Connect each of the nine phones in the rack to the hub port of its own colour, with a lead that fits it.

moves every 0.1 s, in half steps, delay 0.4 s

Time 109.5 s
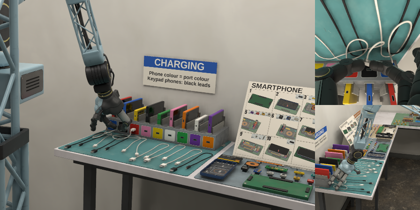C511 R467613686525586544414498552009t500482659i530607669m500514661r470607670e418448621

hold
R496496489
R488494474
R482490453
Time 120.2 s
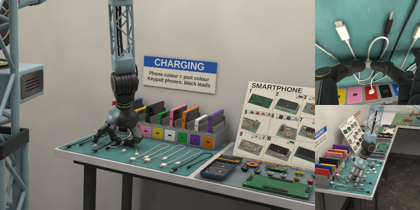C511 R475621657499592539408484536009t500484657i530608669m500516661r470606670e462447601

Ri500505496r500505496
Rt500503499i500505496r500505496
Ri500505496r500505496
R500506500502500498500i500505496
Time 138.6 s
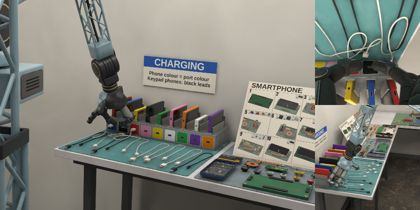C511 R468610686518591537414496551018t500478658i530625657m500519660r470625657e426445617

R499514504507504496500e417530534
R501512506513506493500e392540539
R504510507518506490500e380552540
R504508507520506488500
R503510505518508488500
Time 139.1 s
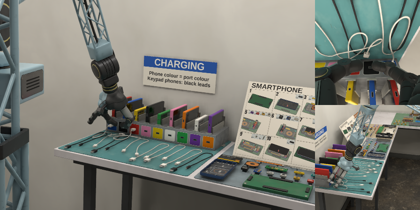C511 R469611686519591538414496552017t500479658i530625657m500519660r470625657e421446619

R501512506518508490500
R501514506518506490500
R503514504514504491500
R502512502509502494500
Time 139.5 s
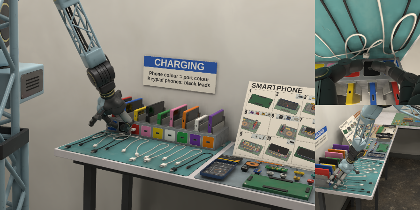C511 R470613688526584548417494555016t500479658i530625657m500519660r470625657e395459628

R502510502
hold
hold
hold
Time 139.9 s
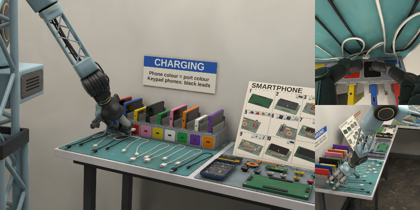C511 R470616689533576556419493558016t500479658i530625657m500519660r470625657e383470631

hold
R500502500
R500504500
R502506500
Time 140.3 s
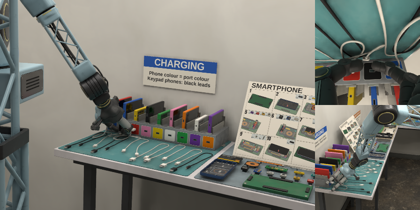C511 R470617689534575557419493558016t500479658i530625657m500519660r470625657e383471632

R502508500
R502506500
R500504502
hold
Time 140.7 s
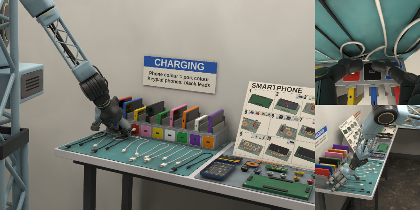C511 R470618689534575557419493558016t500479658i530625657m500519660r470625657e383472632

R500502500
hold
hold
hold
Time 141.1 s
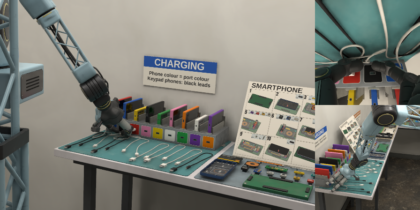C511 R471619690534575556419493558016t500479658i530625657m500519660r470625657e383473632

Rt500501500
hold
Rt500503500m500496500
Rt500505500m500495500
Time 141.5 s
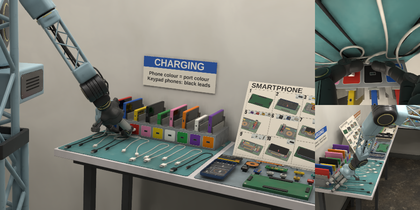C511 R471619690534575556419493558016t500479658i530625657m500519660r470625657e383473632

Rm500495500
Rt500504500m500495500
Rt500501499m500497499
Rt500504497i500495504m500492496r500495504
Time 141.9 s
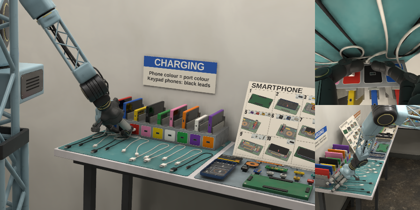C511 R471619690534575556419493558011t500482658i530625657m500516660r470625657e383473632

Rt500507496i500493506m500488493r500493506
Rt500508496i500493506m500487493r500493506
Ri500492506r500492506
Rt500508495i500492506r500492506
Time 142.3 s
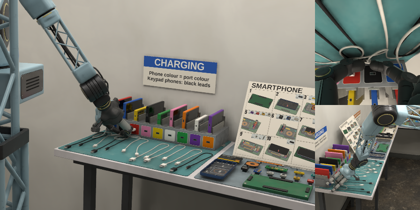C511 R471619690534575556419493558009t500483659i530624657m500515661r470624658e383473632

Ri500492506m500487493r500492506
Ri500492505r500492505
Ri500492505r500492505
Ri500492505r500492505
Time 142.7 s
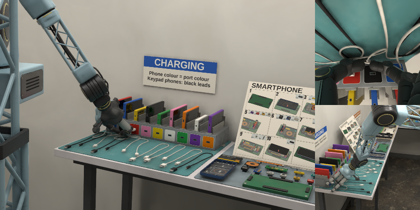C511 R470619690534575557419493558009t500483659i530617663m500514661r470615665e383473632

Ri500492505r500492505
hold
Ri500492505r500492505
hold
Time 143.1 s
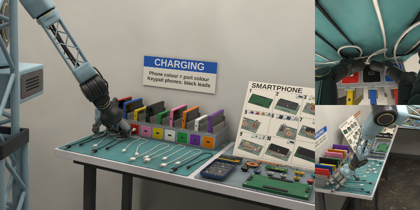C511 R470618690533575557418492557009t500483659i530614665m500514661r470610668e383472632

R507502494
R507500494i500492505r500492505
R504496491
R501490487
R501486484
R499482484i500492505r500493504
R497482486i500492505
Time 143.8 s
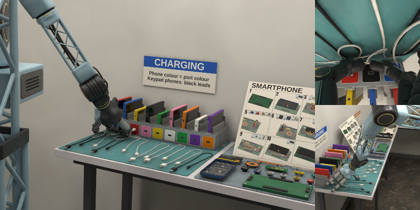C511 R469618690533575557418492557009t500483659i530612666m500514661r470608670e382472632

R497482486i500492504
R498488490i500492504r500495503
R499494494
R498496498
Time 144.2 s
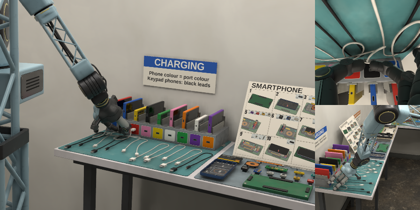C511 R468615686534575557418493557009t500483659i530603672m500514661r470604672e381469631

hold
hold
hold
hold
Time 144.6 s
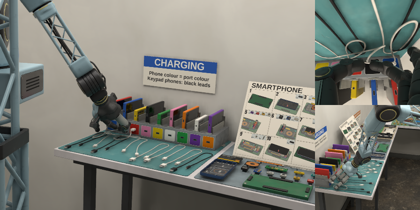C511 R468613685534575557419493558009t500483659i530596676m500514661r470600675e380467630

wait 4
Ri500508496r500506496
Rr500508496
Ri500508496r500507496
Ri500507496r500507495
Ri500507496r500503498
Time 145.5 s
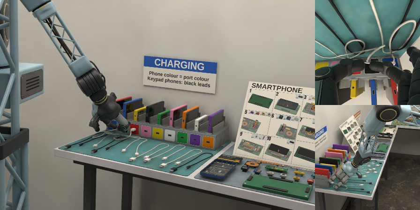C511 R468613685534575557419493558009t500483659i530597675m500514661r470600674e380466630

Ri500507495r500503498
Ri500507495
Ri500507495r500503498
hold
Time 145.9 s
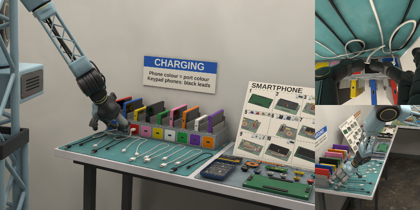C511 R468613685534575557419493558009t500483659i530607670m500514661r470606672e380466630

hold
R495496495
R491494488
R486492481498502498500
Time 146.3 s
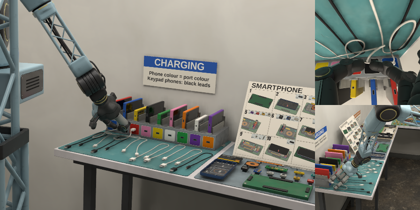C511 R468613685534575557419493558009t500483659i530615665m500514661r470611669e380466630

R482492473496502499500
R476494466493504497500
R476496462491504498500
R475498460491504496500
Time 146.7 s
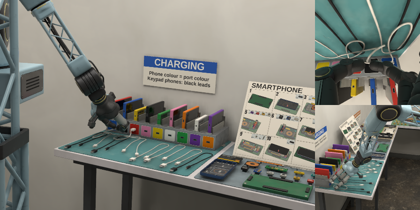C511 R466612683534576556419494558009t500483659i530615664m500514661r470611668e378465629

R477500460489506496500
R480506461489508496500
R482512465489506496500
R488518470489506496500
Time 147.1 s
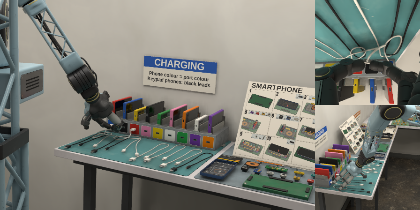C511 R461611675537578551420498561009t500483659i530615664m500514661r470611668e371462627

R491522477491504498500
R499522486
R503518495498502498500
R502510500
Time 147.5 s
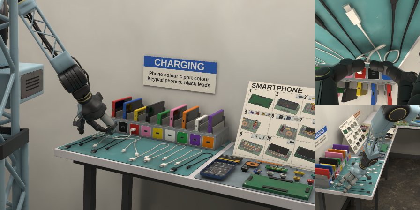C511 R457613667541580543423505564009t500483659i530615664m500514661r470611668e364463625

Ri500507495r500503498
hold
Ri500507494
R500498500r500503498
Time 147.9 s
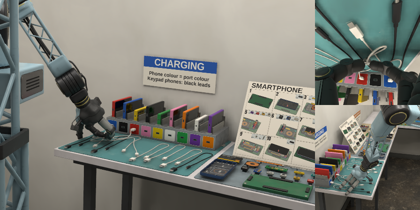C511 R457617665543581540424507565009t500483659i530617663m500514661r470611668e362466626

R502490500i500502498
R504480499r500503498
R504466499
R506456499500498500500
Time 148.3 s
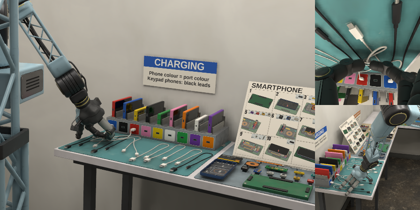C511 R457617665543581540424508565009t500483659i530623658m500514661r470614666e362466626

R506452501500492502500
R507454503499486504500
R507462505497476505500
R507470503497468505500
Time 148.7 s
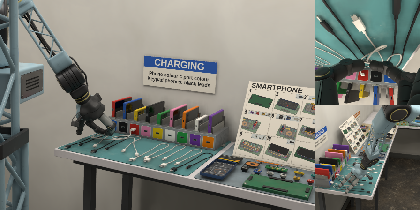C511 R458612665543581540424508565009t500483659i530624658m500514661r470615665e363462624

R504474501499464506500
R503478504501460506500
R503480504503460505500
R503484504503460505500e555488499
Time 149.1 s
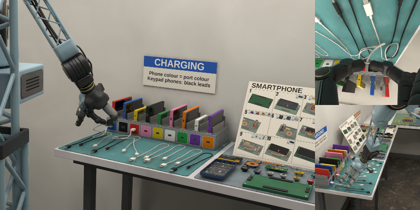C511 R459603666535582545416507554009t500483659i530624658m500514661r470615665e371450621

R501486504505458505500e549496502
R499488504509458502500e548504504
R499490504511462502500e544508507
R496494503511466502500
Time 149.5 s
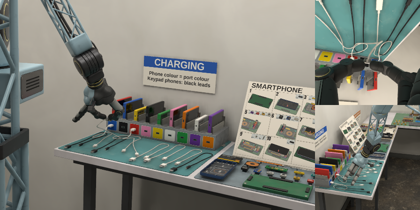C511 R459598666518583553404503527009t500483659i530624658m500514661r470615665e384443620

R495498503508474500500
R496498503506484501500
R498498502504492501500
hold
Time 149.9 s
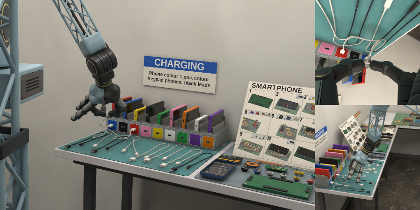C511 R458595667498579561400502495009t500483659i530624658m500514661r470615665e396444621

hold
hold
R500506498498500500500
R497516496498502500500
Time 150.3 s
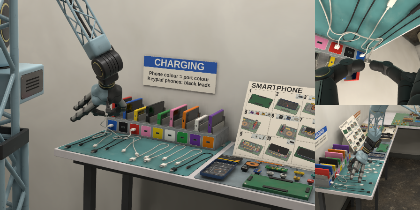C511 R457595668493577563401502487009t500483659i530624658m500514661r470615665e398446621

R497526495496504501500
R496534493494504501500
R498536492492506500500
R500538492490508500500
R501540494488508501500
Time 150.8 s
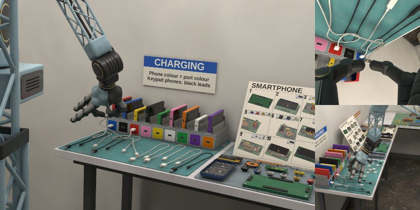C511 R457597668494578562401501488009t500483659i530624658m500514661r470615665e398448623

R504540497488510501500
R504536499488510501500
R504534501490508500500
R505528503494504501500
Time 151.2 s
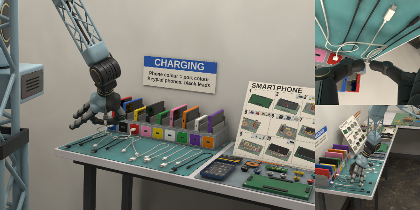C511 R457606666496582557400500493009t500483659i530624658m500514661r470615665e397452625

R506524501496502501500
R504520501
R501518504
R501514504496496503500
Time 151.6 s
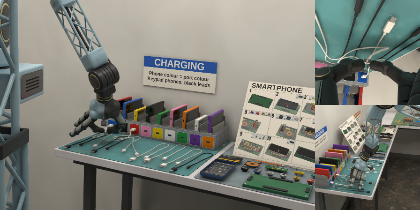C511 R458614666499586551400499499009t500483659i530624658m500514661r470615665e398457627

R502510502491494506500
R502508502491494508500
R500508500491494506500
R500506500493494506500
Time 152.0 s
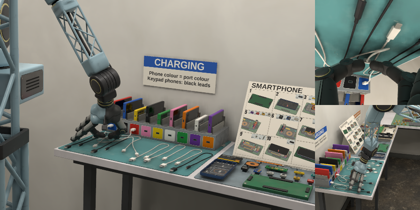C511 R458618666499587550400499499008t500483659i530624658m500514661r470615665e400460628

R500506500495496505500
R500508500495496503500
R500508500493496504500
R498510500493496506500
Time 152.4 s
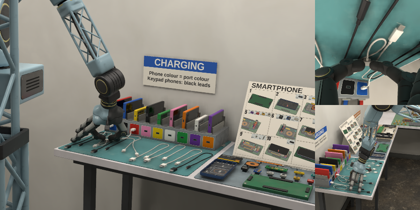C511 R459620666493589544400494496008t500483659i530624658m500514661r470615665e404460628

R498512498495496505500
R498510498r500503498
R498510498
hold
